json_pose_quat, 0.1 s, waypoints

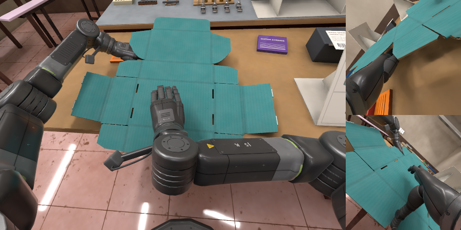R 413 181 815, 36 19 -91, 80 45 41, 96, tips 14 -36 107, 21 130 107, 4 130 108, -12 131 105, -31 125 83. L 641 378 770, 16 -17 -97, -33 92 -22, 30, tips 55 -104 74, 27 -143 97, 4 -154 102, -18 -145 98, -40 -123 86. Base. Head 21 41. Camera 188 34 1201, 53 27 -81, 35 -93 -8
{"right": {"position": [0.413, 0.181, 0.815], "rotation": [0.109, 0.494, 0.844, 0.176], "gripper": 0.096, "thumb": [0.014, -0.036, 0.107], "index": [0.021, 0.130, 0.107], "middle": [0.004, 0.130, 0.108], "ring": [-0.012, 0.131, 0.105], "little": [-0.031, 0.125, 0.083]}, "left": {"position": [0.641, 0.378, 0.770], "rotation": [0.066, -0.174, 0.977, -0.100], "gripper": 0.030, "thumb": [0.055, -0.104, 0.074], "index": [0.027, -0.143, 0.097], "middle": [0.004, -0.154, 0.102], "ring": [-0.018, -0.145, 0.098], "little": [-0.040, -0.123, 0.086]}, "base": [0.000, 0.000, 0.000], "head": [0.368, 0.716]}

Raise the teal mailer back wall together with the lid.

{"right": {"position": [0.390, 0.172, 0.809], "rotation": [0.059, 0.471, 0.875, 0.099], "thumb": [0.015, -0.036, 0.106], "index": [0.021, 0.130, 0.106], "little": [-0.031, 0.125, 0.084]}, "left": {"position": [0.639, 0.377, 0.771], "rotation": [0.062, -0.175, 0.977, -0.106], "thumb": [0.056, -0.104, 0.075], "index": [0.027, -0.142, 0.097], "ring": [-0.018, -0.144, 0.098], "little": [-0.040, -0.123, 0.085]}, "base": [-0.001, -0.001, 0.000], "head": [0.365, 0.717]}
